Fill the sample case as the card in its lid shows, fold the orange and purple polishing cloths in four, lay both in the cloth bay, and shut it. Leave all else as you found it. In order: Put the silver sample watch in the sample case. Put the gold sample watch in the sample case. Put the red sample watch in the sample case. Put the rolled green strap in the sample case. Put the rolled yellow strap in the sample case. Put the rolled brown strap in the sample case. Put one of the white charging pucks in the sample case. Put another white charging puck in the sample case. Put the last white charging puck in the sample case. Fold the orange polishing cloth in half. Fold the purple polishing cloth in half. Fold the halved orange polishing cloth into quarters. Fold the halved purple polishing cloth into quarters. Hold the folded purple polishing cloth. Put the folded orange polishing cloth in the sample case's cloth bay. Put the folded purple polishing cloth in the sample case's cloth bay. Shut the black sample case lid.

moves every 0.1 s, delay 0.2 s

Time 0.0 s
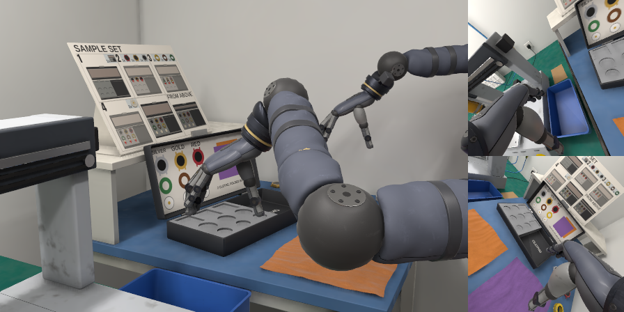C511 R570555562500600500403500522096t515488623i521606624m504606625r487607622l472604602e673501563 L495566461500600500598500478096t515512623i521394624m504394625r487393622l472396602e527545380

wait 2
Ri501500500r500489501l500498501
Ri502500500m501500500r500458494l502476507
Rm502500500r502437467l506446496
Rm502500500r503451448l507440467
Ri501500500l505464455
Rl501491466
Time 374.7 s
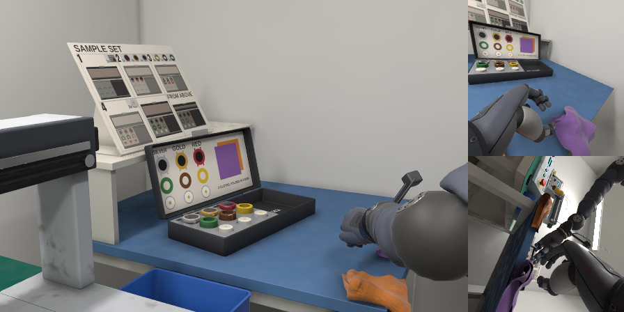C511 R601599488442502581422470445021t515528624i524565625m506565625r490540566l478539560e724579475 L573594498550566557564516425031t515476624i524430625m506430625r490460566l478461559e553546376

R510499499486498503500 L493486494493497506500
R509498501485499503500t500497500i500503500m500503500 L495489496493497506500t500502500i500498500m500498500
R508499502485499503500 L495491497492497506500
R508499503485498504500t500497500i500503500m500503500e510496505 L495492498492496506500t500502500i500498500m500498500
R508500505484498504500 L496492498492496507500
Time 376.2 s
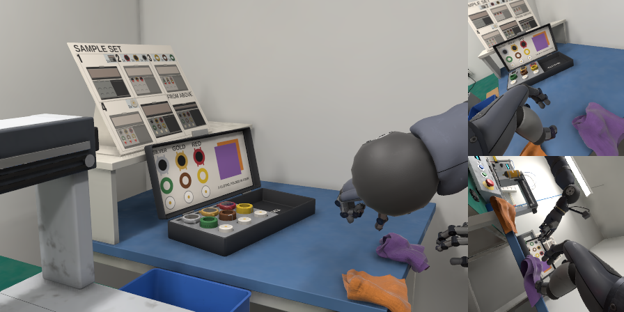C511 R610601492430547553437424484043t515518624i524576625m507576625r490540566l478539560e735572489 L565582492513595529574510434047t515484624i524423625m507422625r490460566l478461559e543531389

R503502506485498503500t500497500 L499493498493496506500t500503500i500498500m500498500
R502502506486499503500t500496500i500504500m500503500 L499494498493497506500
R502502506487499503500i500503500m500503500 L499494498493497506500t500502500i500498500m500497500
R502503505488499503500t500497500i500503500m500503500 L499495499493497505500
R501503505489499503500t500497500i500503500m500504500 L499495499494497504500t500502500i500498500
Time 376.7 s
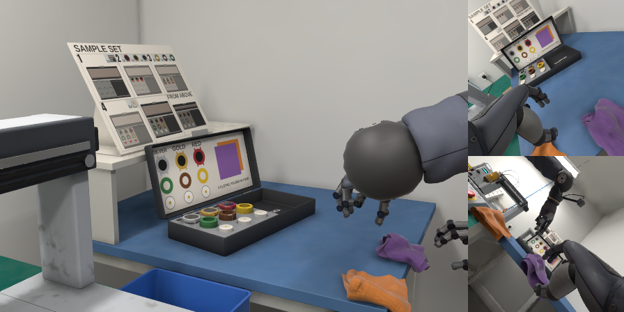C511 R611602495425555537442419503054t515512624i524581625m507581625r490540566l478539560e736570495 L564578491501599516577509437053t515487624i524420625m507420625r490460566l478461559e543529397

R501502504490499502500i500503500 L499495499495498504500
R501501503491499502500 L499496498495498504500
R501501501495499501500
hold
hold
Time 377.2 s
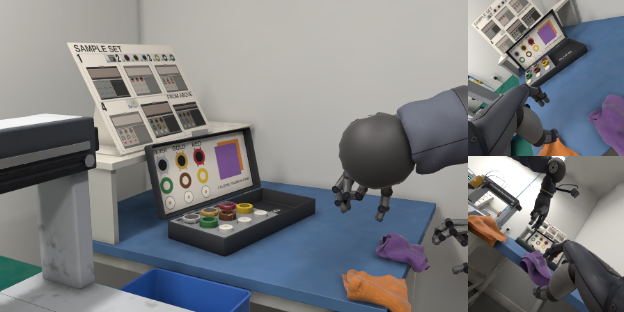C511 R612603497422557525446418518062t515509624i524585625m507586625r490540566l478539560e736569499 L563576490493600506579509439057t515489624i524418625m507418625r490460566l478461559e543528403

hold
hold
R494502499t500497500i500502500m500502500
R487504498500501500500t500495500i500504500m500504500
R482506498i500504500m500504500
R481506498500501500500t500496500i500503500m500503500
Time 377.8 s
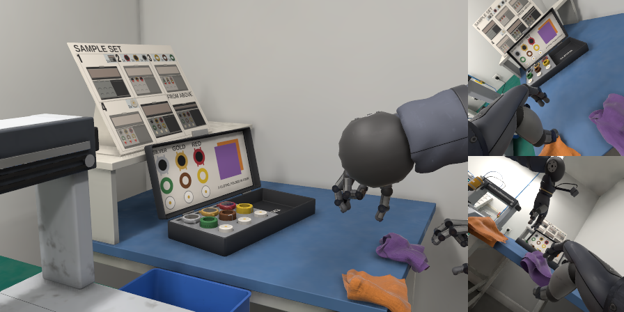C511 R610604496422557525445418518064t515507625i524587625m507587625r490540566l478539560e734570498 L563576490493600505579509439057t515489624i524418625m507418625r490460566l478461559e543528403

R482505499500501500500t500496500i500504500m500504500
R483504501500502500500t500496500i500504500m500504500
R484503502t500496500i500504500m500504500
R484501503t501496500i500504500m500504500
R485500505t501496500i500504500m500504500
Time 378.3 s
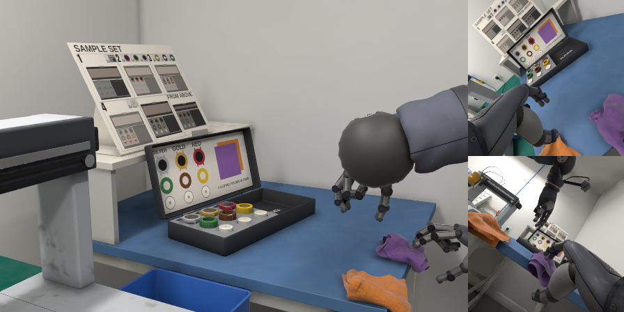C511 R601607496423557527446418519077t514501625i524593625m507593625r490540566l478539560e725575495 L563576490493600505579509439057t515489624i524418625m507418625r490460566l478461559e543528403

R486500506t500496500i500504500m499504500
R486498506
R487498506t500498500i500502500m500503500
R488498506
R490499505m500501500
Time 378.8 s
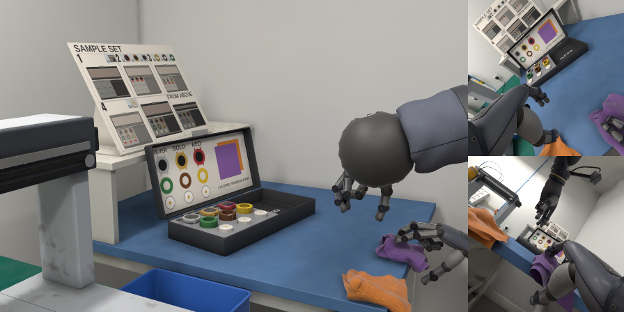C511 R593606499423557527446418519089t515495624i524599625m506599625r490540566l478539560e719577495 L563576490493600505579509439057t515489624i524418625m507418625r490460566l478461559e543528403

R493498504e494503495
R495497503t500501500i500499500e497503495
R499496500t500507501i499496501m500496500r500500499l501500499e500501497
R501495499t500514502i499493501m500493500r500500497l501500497e502500498
R504495499t500518501i499491501m500490500e504499498
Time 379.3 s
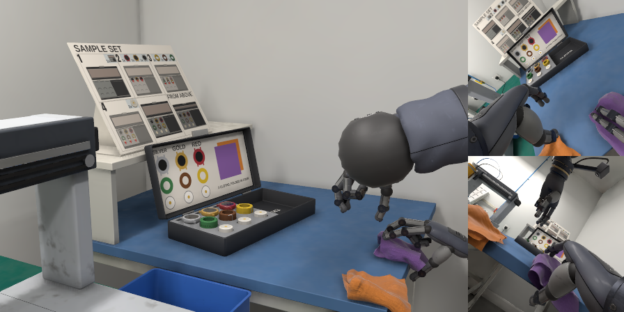C511 R589605501423557527446418519090t515495625i524599625m506600625r490540566l478539560e716578494 L563576490493600505579509439057t515489624i524418625m507418625r490460566l478461559e543528403

R505496498500501500500t500515501i500492501m500492500r500500497l501500497e505499499
R505495498t500514500i500494500m500494500r500500497e505499499
R504495498t500507499i500498499m500498500r500500497l500500498
R503496499t500499499i500502499m500501500r500500497l500500498
R503496498t500500499i500500499m500499500r500501498l500501499
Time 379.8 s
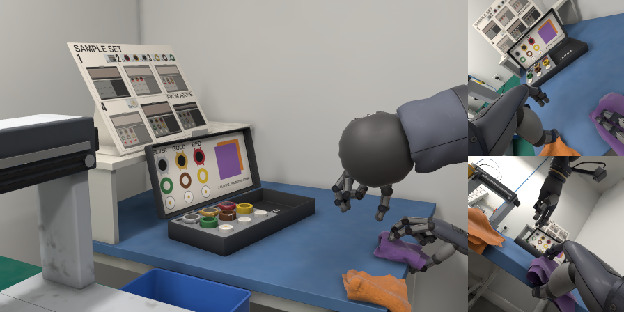C511 R591603500423558527446418520062t515510626i523587627m506588625r490540561l479539556e719578493 L563576490493600505579509439057t515489624i524418625m507418625r490460566l478461559e543528403

R504497498t500503500i500496500m500496500
R504497498t500505500i500495500m500495500r499502500l500501499
R503497499t499498499i501501500m501500500r500500507l500499506
R503498499t500504499i500498500m500497500r500499506l500499505
Rt500496499i500499499m500499500r500500502l500500502
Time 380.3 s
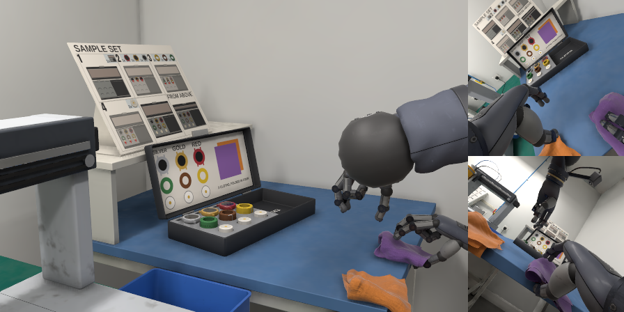C511 R593601499423557527446418520056t516513625i523585626m506584625r490541560l479540554e721577492 L563576490493600505579509439057t515489624i524418625m507418625r490460566l478461559e543528403

Ri500499500m500499500r500500502l500500501
Rm500501500
hold
hold
Rt500502501i500497500m500498500
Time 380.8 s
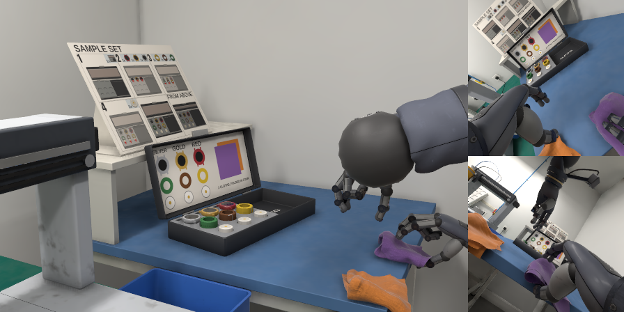C511 R593601499423557527446418520060t515509624i523585626m506584625r490540566l478539559e721577492 L563576490493600505579509439057t515489624i524418625m507418625r490460566l478461559e543528403

R500499500t500506501i500499500r500500499
Rt500502500i500498500r499500500
R500499500t500505500m500498500r500500499
Rt500499500m500499500r500500501
Rt500501500m500499500r501500500
Rt500506499i500496499m500496499r500500499l501500499
Rt500501500i500500499m500499500r499500500l501500500
Rt500508499i500496499m500496499r499500499l500500499
